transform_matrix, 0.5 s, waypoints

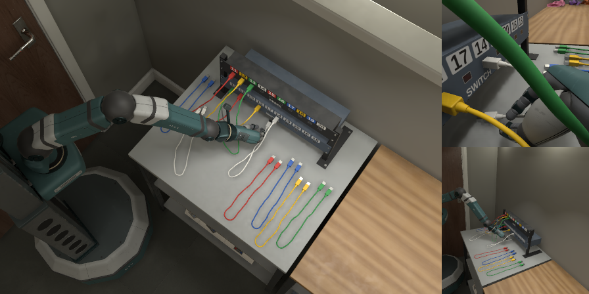R 707 -380 836, 70 16 -70, 23 -97 0, 0, tips 15 36 124, 16 58 126, 6 44 74. Base. Camera 111 -866 2480, 25 29 -92, 75 -67 -1
matrix: 0.678 0.226 0.700 0.707 0.156 -0.974 0.164 -0.380 0.718 -0.002 -0.696 0.836; gripper: 0.000; thumb: 0.015 0.036 0.124; index: 0.016 0.058 0.126; middle: 0.006 0.044 0.074
base: 0.000 0.000 0.000

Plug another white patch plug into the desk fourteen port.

matrix: 0.679 0.229 0.698 0.719 0.158 -0.973 0.166 -0.387 0.717 -0.002 -0.697 0.827; thumb: 0.016 0.036 0.125; middle: 0.006 0.043 0.073
